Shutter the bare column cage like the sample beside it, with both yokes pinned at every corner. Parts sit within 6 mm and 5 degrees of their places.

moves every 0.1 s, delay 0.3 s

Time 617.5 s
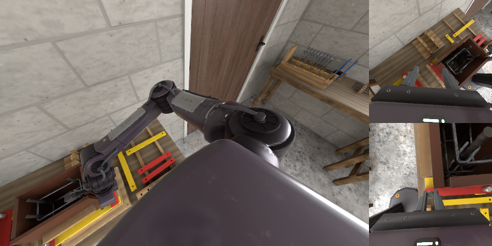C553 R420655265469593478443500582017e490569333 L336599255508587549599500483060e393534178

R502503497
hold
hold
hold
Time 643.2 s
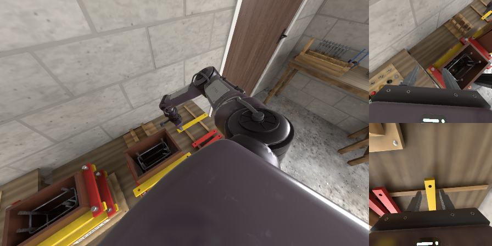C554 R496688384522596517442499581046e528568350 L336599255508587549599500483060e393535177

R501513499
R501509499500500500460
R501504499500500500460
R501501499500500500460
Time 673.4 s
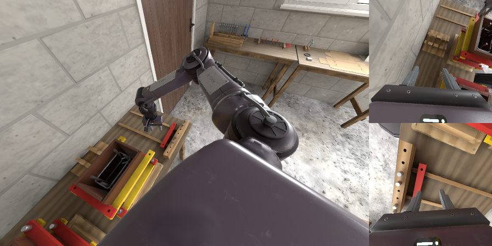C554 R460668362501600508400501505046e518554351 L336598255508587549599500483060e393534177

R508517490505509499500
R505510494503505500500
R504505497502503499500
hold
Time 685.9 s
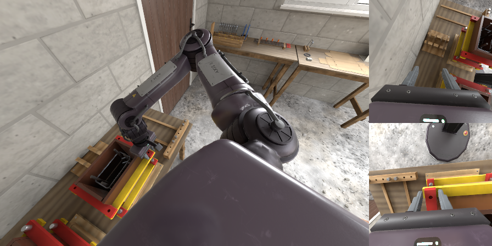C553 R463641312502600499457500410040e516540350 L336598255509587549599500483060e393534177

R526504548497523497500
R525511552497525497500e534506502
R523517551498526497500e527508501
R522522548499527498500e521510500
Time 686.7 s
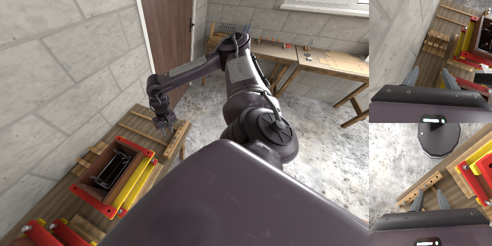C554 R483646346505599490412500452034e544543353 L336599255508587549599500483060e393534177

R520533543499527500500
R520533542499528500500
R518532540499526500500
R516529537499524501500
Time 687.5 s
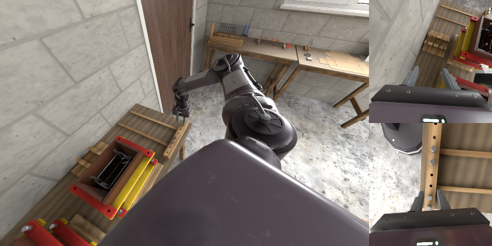C554 R499674383495598483405501531034e545557352 L336599255508587549599500483060e393534177

R502502502501503501500
hold
R501499499500500500500
hold
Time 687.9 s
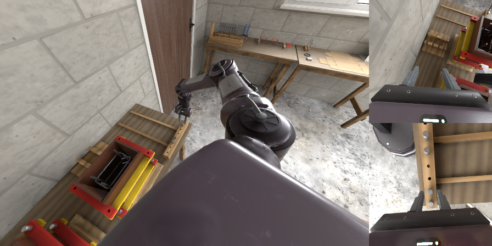C554 R501678388493598483409501541034e542562352 L336599255508587549599500483060e393534177

hold
R501499499 L501500499
hold
hold
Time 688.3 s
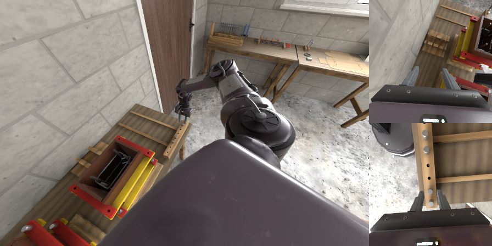C554 R501678388492598483409500542034e542562352 L335599255508587549599500483060e393534177

R502508499
R502516499
R502517499
R501514499
R500511499
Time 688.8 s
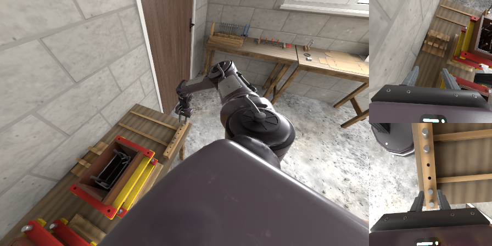C554 R502681388493598483409500542034e542563352 L335599255508587549599500483060e393534177

R500507499501501500466
R501503499
hold
hold
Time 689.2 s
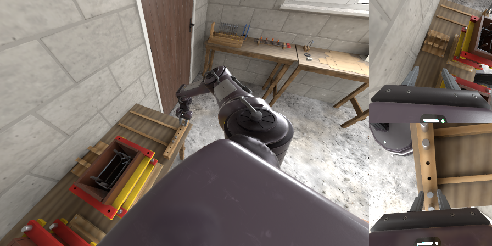C554 R502687388493598483409500542034e538567351 L336599255508587549599500483060e393534177

hold
hold
R501497499
R501488499e501491502
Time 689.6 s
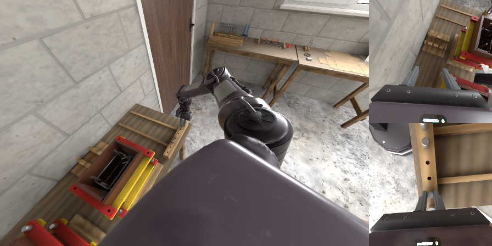C554 R502688388492598484410500543017e538568351 L335599255508587549599500483060e393534177

R501478499e505484504
R501473499
R501471498
R498469497
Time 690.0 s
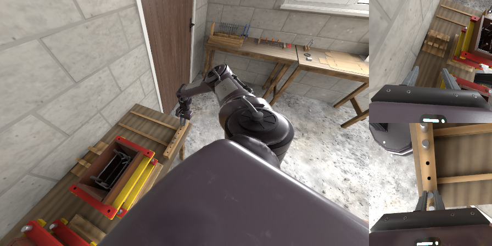C554 R502684388492598484410500543017e539566351 L336599255508587549599500483060e393534177

R494467494
R480466486
R466465476
R458465470
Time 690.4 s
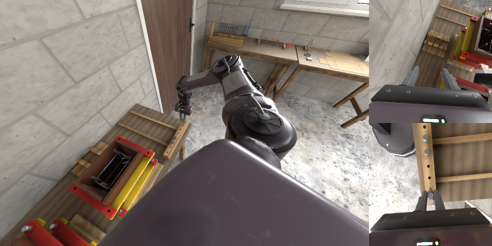C554 R501672388492598484410500543017e545558352 L335599255508587549599500483060e393534177

R456467468
R455468468e479490503
R455468468e475489503
R455468469e471488501
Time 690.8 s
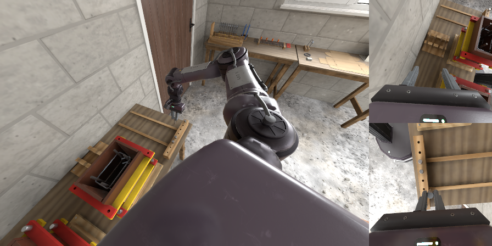C554 R486657378492598484410500543017e547552353 L335599255508587549599500483060e393534177

R455469468
R455470468
R454471468
R454472468
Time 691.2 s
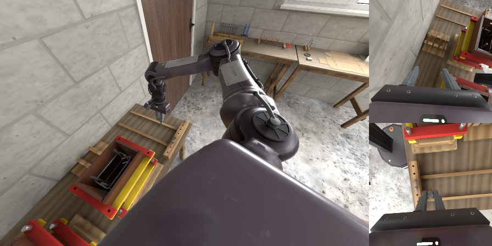C554 R465643364492598484410500543017e538547353 L336599255508587549599500483060e393534177

R454474467e456486490
R455479468e454484486
R457484470e456490484
R462491474499500501500e460496483
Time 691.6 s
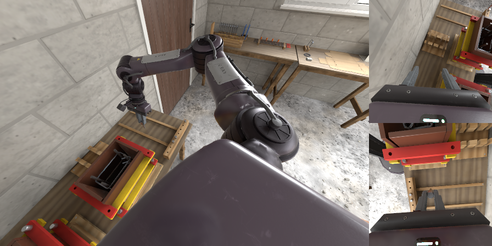C554 R445630350493598484410500543017e524543352 L336599255508587549599500483060e393534177

R468495477e465499483
R475497482e470502484
R482498486
R489499491
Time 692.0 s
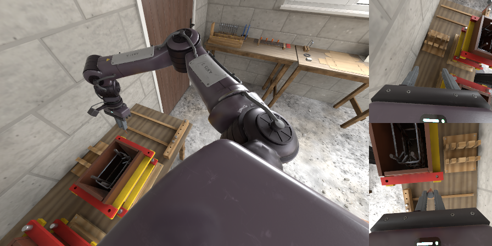C553 R426625338493598483409501542017e506538346 L336599255508587549599500483060e393534177

R495500495
R499500498
hold
hold
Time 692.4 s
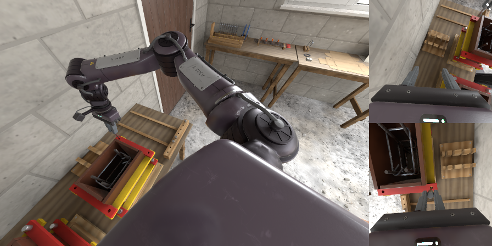C553 R418624332492598483409500543017e497538341 L336599255508587549599500483060e393534177

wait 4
R503499500
hold
hold
hold
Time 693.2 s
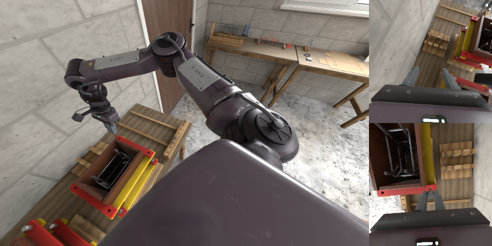C554 R418624332492598483409500543017e497539341 L336599255508587549599500483060e393534177

R502505501501499500500
R502511501502499500500
R502512500
R502510500
R502510500
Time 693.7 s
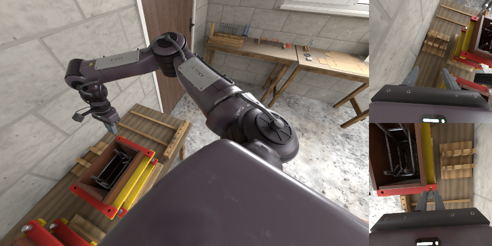C554 R418625332492598483409500542017e496539341 L336599255508587549599500483060e393534177

R502509500
R502507500
R502507500
R502508499
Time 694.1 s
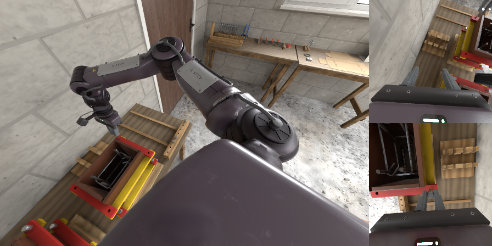C554 R418631332492599485409500542017e496542341 L336599255508587549599500483060e393534177

R501509499
R501510500
R502511500
R502509500
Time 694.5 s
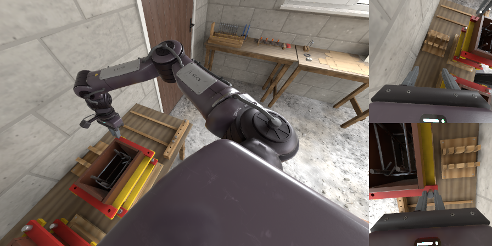C554 R418634332492598484409500542017e495544341 L336599255508587549599500483060e393534177

R502506499
hold
hold
hold
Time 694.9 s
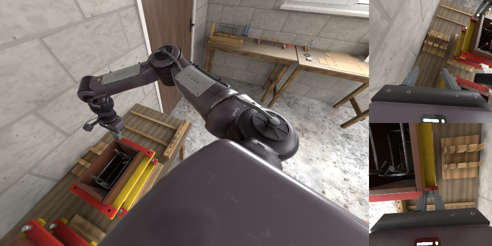C554 R418639332492599485409500542017e495546340 L336599255508587549599500483060e393534177

hold
hold
R502500500500500500510
hold
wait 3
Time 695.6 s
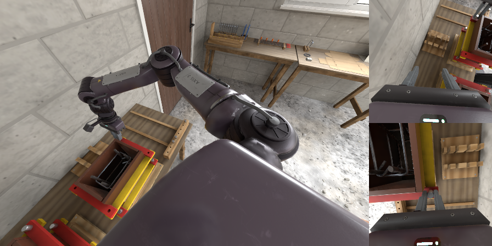C554 R418640332492599485409499542017e494547340 L336599255508587549599500483060e393534177

hold
R504495503
R507486510
R516485516499500500500
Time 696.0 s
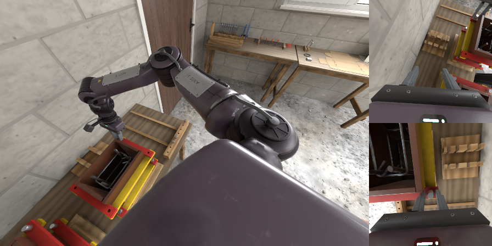C554 R418640332492599485409500542027e494547340 L336599255508587549599500483060e393534177

R527493518498500501500
R538508517497500501507
R547521514496500502500e539508518
R551531511496500502500
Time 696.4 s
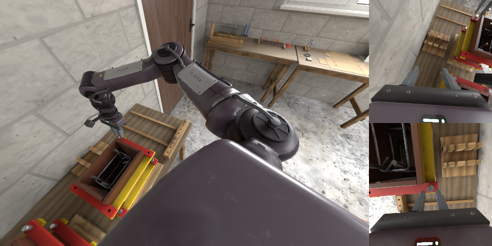C553 R421636336492598484409500542027e498544343 L336599255508587549599500483060e394534177

R551534510496500502500
R550534509496500502500
R550535509495500502500
R550535509495500502500
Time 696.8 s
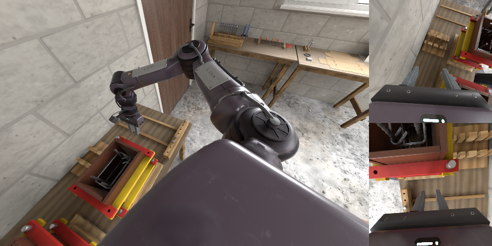C554 R439644342490597479409500542027e516547350 L336599255508587549599500483060e393534177

R550535509496500502500
R548534509496500502500
R545533508496500501500
R537527507497500501500e511506498
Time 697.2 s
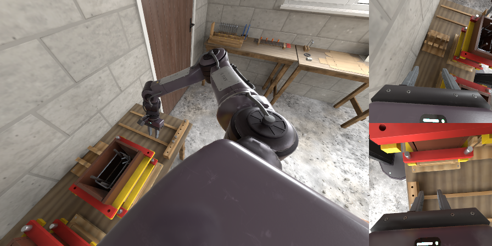C554 R461660347487595472409500542034e534554353 L336599255508587549599500483060e393534177

R527519505498500501500e507503498
R517511503499500501500
R510506501
R505502500
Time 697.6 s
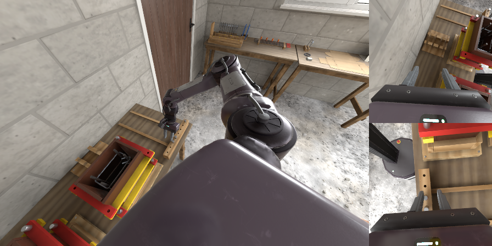C554 R480674350485593467409500542034e544559352 L335599255508587549599500483060e392534177

hold
hold
hold
hold
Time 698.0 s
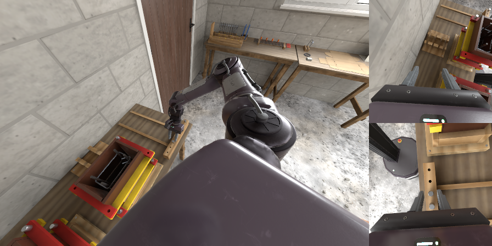C554 R485678351484593466409500542034e546560352 L335599255508587549599500483060e393534177

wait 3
R500500499
R499500499
hold
R501499499
hold
R501500499
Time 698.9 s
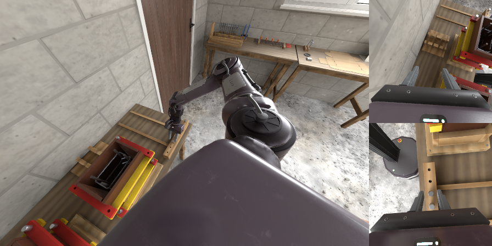C554 R484678351484593466409500542034e546560352 L335599255508587549599500483060e393534177

R500508500
R500516500
R500517500
R500515500
R501512499
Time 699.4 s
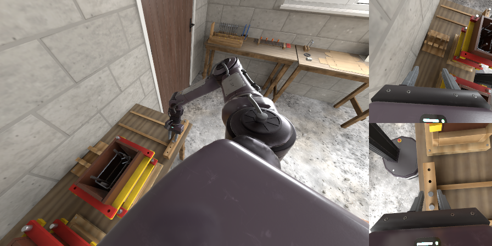C554 R484679351484593466409500542034e545561352 L335599255508587549599500483060e393534177

R501508499500500501466
hold
R501500500
hold
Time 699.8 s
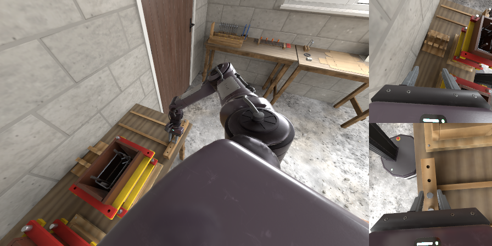C554 R484686351484593466409500542034e542565351 L336599255508587549599500483060e393534177

hold
hold
hold
hold
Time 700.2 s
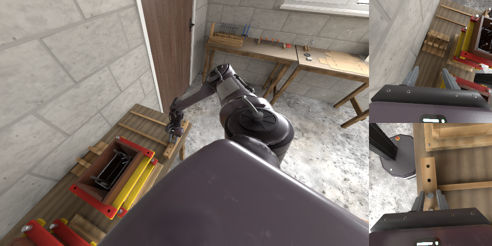C554 R484687351484593466409499542023e541566351 L335599255508587549599500483060e393534177

R501498499
R501489499
R500478499
R500473499
R501471500
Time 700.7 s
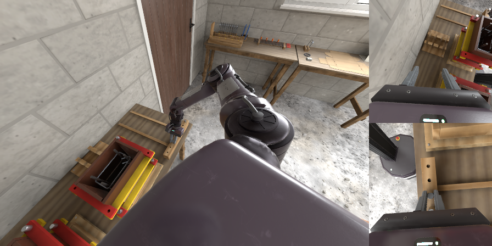C554 R485687351484593466409500542017e541565351 L336599255508587549599500483060e393534177

R499469500499501500500
R493467500
R480462501500503500500e496484502
R467456503500506500500
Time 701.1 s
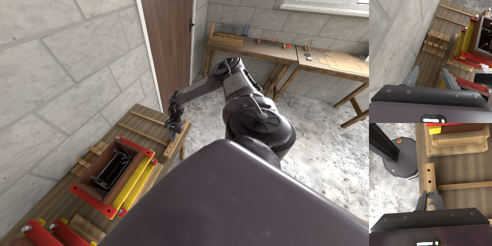C554 R484675351483593466409499542017e547560352 L336599255508587549599500483060e393534177

R460454502500508499500
R457455501500508499500
R455456501500508500500
R455456501500509500500
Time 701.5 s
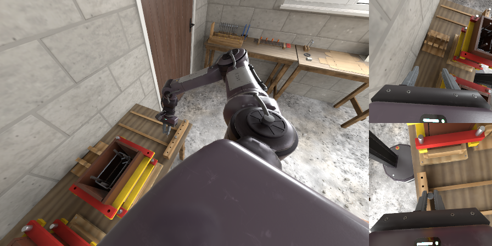C554 R473658353481593467412499548017e547553353 L335599255508587549599500483060e392534177

R454457498500509500500
R453458496500509501500
R453461492500509501500e465487496
R452463487500509500500e461485494
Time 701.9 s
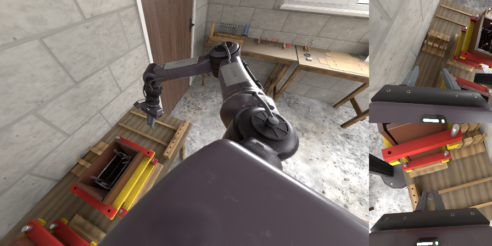C554 R453638353478593470420500560017e539548353 L336599255508587549599500483060e393534177

R451467481500510500500
R451471474500510500500
R454478467500510500500
R456484461500510501500
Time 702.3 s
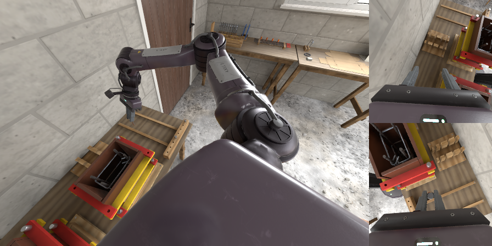C554 R432621349474593473429500570017e525542352 L336598255508587549599500483060e393534177

R461492455500510501500
R466497450500510501500e465503483
R472503447500509501500e466503481
R477507445500508500500e470506482
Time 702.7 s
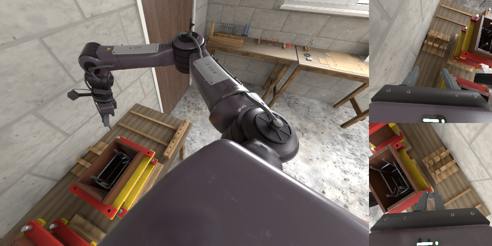C554 R411613334470593477441500580017e509540347 L336599255508587549599500483060e393534177

R481510443500507500500e470509480
R484511443500507501500e471509478
R488511449500507501500
R492511455500506500500
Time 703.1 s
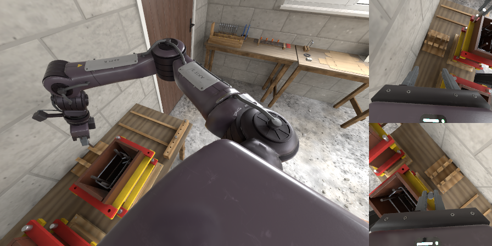C553 R398615310467593482452500588017e495542340 L336599255508587549599500483060e393534177

R493510458499505500500
R494510461500504500500
R497508470500503500500
R499505479500502501500
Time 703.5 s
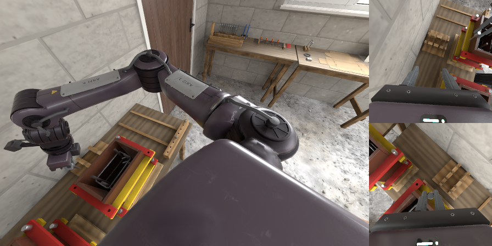C553 R392620288465593485461500592017e484545332 L336598255508587549599500483060e393534177

R500503487
R501502491500501500500
R501500496
hold
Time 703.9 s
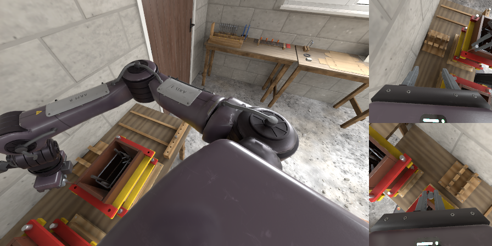C553 R390624276464593487465500594017e478548325 L336598255508587549599500483060e394534178

hold
R502499500
hold
hold
hold
